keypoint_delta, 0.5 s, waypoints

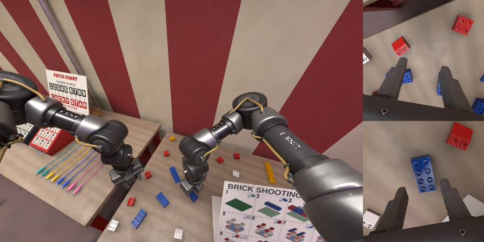R 50 615 227, 0 100 0, 79 0 62, 46. L -214 555 238, 0 100 0, 82 0 58, 46. Base. Head -6 40. Camera 689, 0 65 76, 100 0 0

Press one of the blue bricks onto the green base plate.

R500501500500500501501500500 L514532431513500456489500543 B500500500
